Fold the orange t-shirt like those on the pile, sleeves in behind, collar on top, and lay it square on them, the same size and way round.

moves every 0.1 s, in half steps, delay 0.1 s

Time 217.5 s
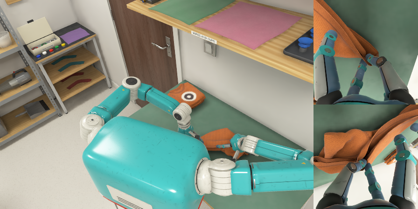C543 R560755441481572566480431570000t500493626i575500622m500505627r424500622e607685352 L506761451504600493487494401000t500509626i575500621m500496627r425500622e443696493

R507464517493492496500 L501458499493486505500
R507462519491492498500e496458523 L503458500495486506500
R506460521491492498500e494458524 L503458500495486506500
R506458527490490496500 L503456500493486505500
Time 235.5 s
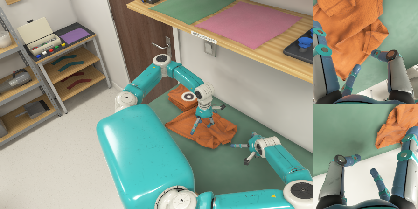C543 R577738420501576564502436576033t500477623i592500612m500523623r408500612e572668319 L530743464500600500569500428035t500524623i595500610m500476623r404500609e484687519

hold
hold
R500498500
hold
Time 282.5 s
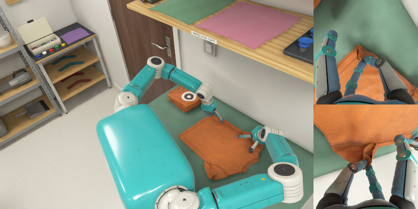C543 R586754445496576565495435576000t500495625i575500622m500506628r425500622e573687344 L544764499524595518576470558000t500505624i575500622m500493623r424500622e472693526

R469496478502486501500e505500475 L479496485509500489500
R469500478500486500500 L480498486508500491500
R471506476500486500500 L480500486506500492500
R468510476502486501500 L480502486506500492500
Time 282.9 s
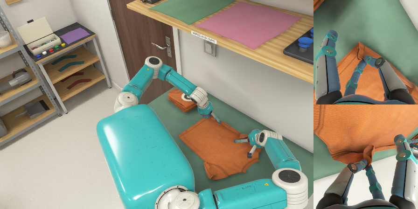C543 R581754441490575565488434574000t500495625i575500622m500506628r425500622e574687340 L541764497531592523573462556000t500505624i575500622m500493623r424500622e470694527

R469510478502486501500 L483502486505502491500
R471510479502486501500 L483502486505502491500
R472512480502486501500 L483502489506500492500
R474512481500486500500 L483502489506500492500
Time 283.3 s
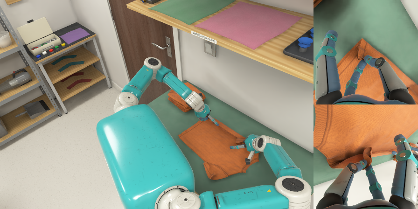C543 R574757436482575564481433572000t500495625i575500622m500506628r425500622e575690335 L538765494537589527571455554000t500505624i575500622m500493623r424500622e468695527

R477512484500488500500 L486502489505500494500
R479512485503490500500 L486502491504500495500
R480512486502492501500 L489504491501500496500e500502500
R483512486502494501500 L491504492501500496500
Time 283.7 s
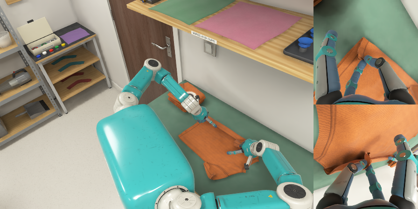C543 R569761432476574563475433569000t500495625i575500622m500506628r425500622e575695331 L535766492541586530569450552000t500505624i575500622m500493623r424500622e467697528

R483512489500494500500 L491502495503500497500
R485512490500494500500 L491502495503500497500
R486510491 L494502495503500497500
R489510491503496500500 L494504495
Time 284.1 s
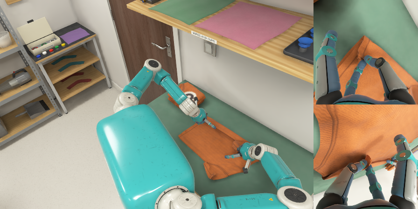C543 R566764430474574562472432568000t500495625i575500622m500506628r425500622e575697330 L534767491543585531567447551000t500505624i575500622m500493623r424500622e467698528

R491508492503496500500e500506497 L495502496501500498500
R491506495500496500500 L495502496501500498500
R494502498 L496500499501500498500
hold
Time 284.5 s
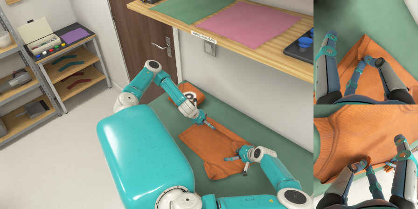C543 R565766429472573562471432567000t500495625i575500622m500506628r425500622e575698329 L533768491544584532567446551000t500505624i575500622m500493623r424500622e467699527

hold
hold
R497496497
R494498495
R492498491500498500500 L497496497
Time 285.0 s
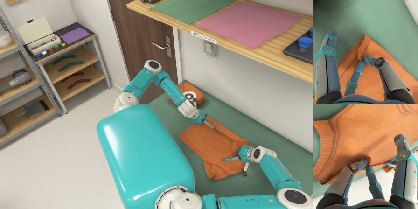C543 R565766429472573562471432567000t500495625i575500622m500506628r425500622e575698329 L533768491544584532567446551000t500505624i575500622m500493623r424500622e467699527

R489498491
R489498491500498500500
R490498490501498498500
R489500488501498498500 L496498499
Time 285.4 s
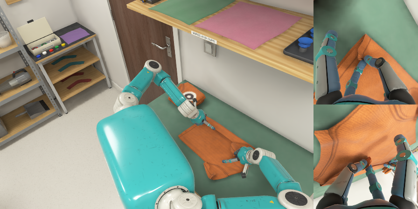C543 R562766427471573562469432567000t500495625i575500622m500506628r425500622e575697327 L533768491544584532567446551000t500505624i575500622m500493623r424500622e467699527

R489500488500498500500
R488498490
R489498491500498500500
R491498492 L498496499
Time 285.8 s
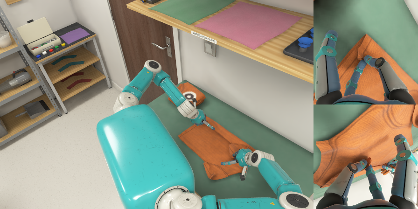C543 R560766425471573561468432566000t500495625i575500622m500506628r425500622e575697326 L532768490544584532567446551000t500505624i575500622m500493623r424500622e467699528

R492498494500498500500
hold
L498498499
hold
R498498499
Lt500477484m500528479
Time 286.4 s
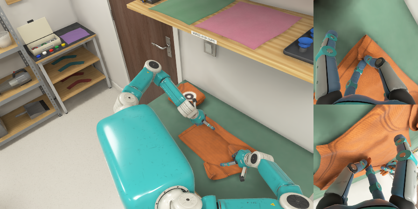C543 R559767424470573561468432566000t500495625i575500622m500506628r425500622e575697325 L532768490544584532567446551000t500505624i575500622m500493623r424500622e467699528

Rt500519486i504500498m500469479r496500498 Lt500483487i504500498m500522484r496500498
Rt500503494i511500494m500491491r488500494 Lt500498495i512500494m500506495r488500494
Rt500487498i516500491m500510495r484500491 Lt500511499i516500491m500491500r486500492
Rt500486498i514500491m500517497r487500492 Lt500513499i513500492m500487501r484500488
Rt500484500i511500492m500517496r492500494 Lt500514500i508500494m500484502
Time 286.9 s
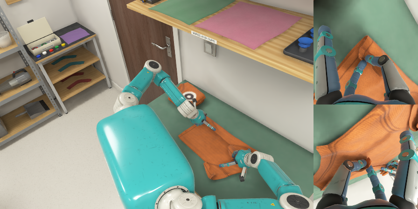C543 R559767424470573561468432566010t500486623i589500615m500510623r411500615e575697325 L532768490544584532567446551010t500513623i589500615m500489622r411500615e467699528

Rt500493500i507500494m500511499 Lt500507500m500491501r492500493
Ri505500496m500504500r497500497 Lt500502501i503500497m500497501r493500494
Rt500501501m500500501r497500497 Lt500499500i503500497
Lt500499500i503500497r497500497
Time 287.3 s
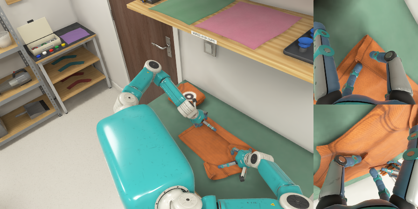C543 R559767424470573561468432566029t500479623i595500609m500521623r409500613e575697325 L532768490544584532567446551026t500520623i591500613m500480623r406500611e467699527

Rt500501500 Li505500495
Lr499500499
L498496499r498500498
R500498497 Lr498500498
L497496497r497500497
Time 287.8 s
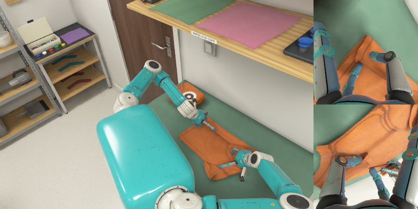C543 R559767424470573561468432566027t500480623i596500609m500520623r410500614e575697325 L532768490544584532567446551025t500519623i592500612m500481623r406500611e467699527

R501496496 L496496499
R503496493 L494496498
R504496488 L494496495
R505494484 L491496492
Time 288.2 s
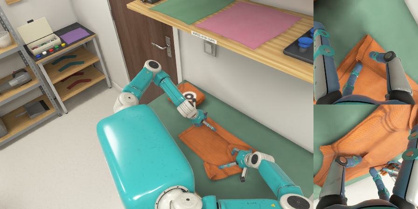C543 R560766423470573561468432566026t500480623i596500609m500520623r410500614e575697323 L532768490544584532567446551025t500519623i592500612m500481623r406500611e467699528

R507494482 L489496491
R507492482 L486494491
R505490484498500499500 L486490491497500503500
R505488484497500497500 L488486493495500506500
